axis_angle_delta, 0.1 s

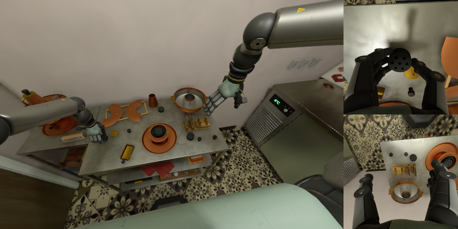R 466 -310 351, 0 0 -100, 0 100 0, 126, tips 0 -75 145, 23 74 147, 0 74 147, -23 74 147. L 609 383 44, 1 0 -100, 99 -11 1, 47, tips 0 31 145, 23 -25 145, 0 -34 147, -23 -26 146. Base. Head -10 48. Camera 134 -13 731, 65 -11 -75, -17 -99 0

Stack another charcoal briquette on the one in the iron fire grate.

right position: -0.1 0.0 0.0
left position: -0.4 -3.1 2.8; rotation: 0.23 0.88 -0.42 0.1; gripper: 3.2; thumb: 0.0 -1.1 -0.3; index: 0.0 0.2 0.0; middle: 0.0 1.2 -0.2; ring: 0.0 0.4 0.0
base: 0.0 0.0 0.0
